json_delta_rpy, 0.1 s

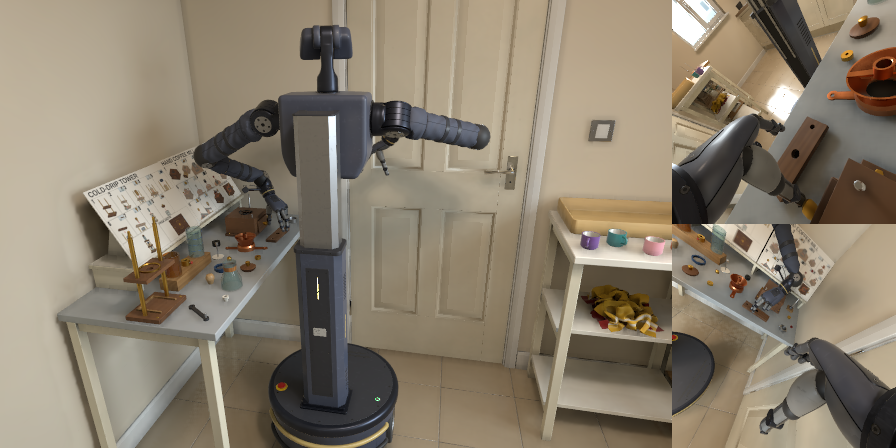R 360 -113 1047, 0 0 -100, 18 98 0, 96, tips 15 -12 123, 21 106 124, 4 106 125, -13 107 122, -28 104 102. L 301 308 805, 0 -1 -100, 53 84 0, 96, tips 13 8 124, 23 -104 125, 6 -106 125, -10 -40 66, -22 -39 60. Base. Camera -1487 -365 1541, 91 21 -36, 21 -98 -3

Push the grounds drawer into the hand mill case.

{"left": {"position": {"x": 0.0, "y": 1.0, "z": -0.1}}}
